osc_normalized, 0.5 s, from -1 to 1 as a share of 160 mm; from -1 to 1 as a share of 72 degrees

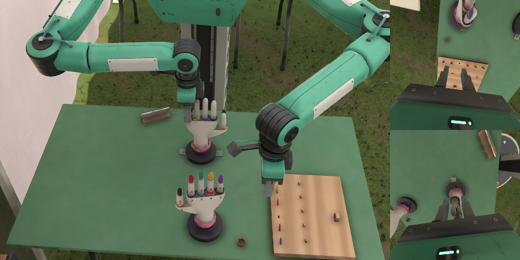R 430 27 168, -1 0 -100, -100 -8 1, 31. L 679 266 198, 0 1 -100, -100 -9 0, 31. Base. Camera 1388 207 1094, -69 -12 -71, -16 99 -1

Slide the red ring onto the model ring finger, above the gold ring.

[0.003, -0.002, 0.194, 0.000, 0.000, 0.000, 0.44, 0.027, -0.022, 0.042, -0.001, -0.002, 0.097, 0.44, 0.000, 0.000, 0.000]
